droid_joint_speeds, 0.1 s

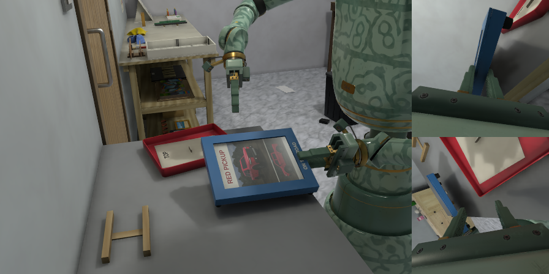R joints 66 55 -87 114 -116 47 60, 427 -126 124, 18 59 -79, -23 -75 -62, 59. L joints 27 34 -103 103 -39 -113 -97, 344 133 64, 100 -5 3, 1 -37 -93, 23. Torso joints 360. Base. Camera 716 830 506, -18 -88 -43, -97 23 -6

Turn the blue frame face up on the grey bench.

[0.00, 0.00, 0.00, 0.00, 0.00, 0.00, 0.00, 0.47, 0.06, -0.19, -0.15, -0.43, 0.13, 0.00, -0.74, 1.00, 0.000, 0.000, 0.000, 0.00]
